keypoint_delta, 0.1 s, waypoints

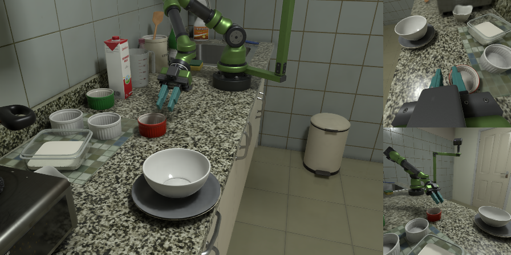R -79 378 911, -29 58 -76, -95 -6 31, 26. Camera 476, 0 45 90, 100 0 0

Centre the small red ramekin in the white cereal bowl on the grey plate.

R500499500500501499500501499
